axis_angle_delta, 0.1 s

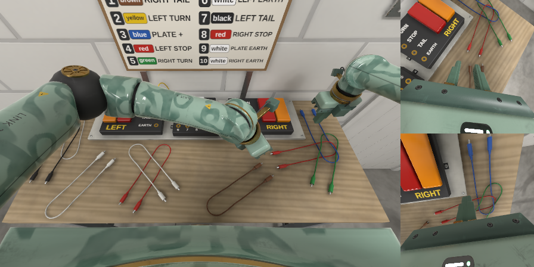R 488 -409 104, 5 -1 -100, 9 -100 1, 0. L 374 -181 138, 22 -54 -81, -93 -37 -1, 30. Base. Head 0 57. Camera 107 -1 605, 54 0 -84, 0 -100 0

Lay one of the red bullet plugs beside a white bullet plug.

right position: 0.0 0.0 0.0
left position: -1.3 -2.4 -4.0; rotation: 0.01 -0.01 -1.00 5.0
base: 0.0 0.0 0.0
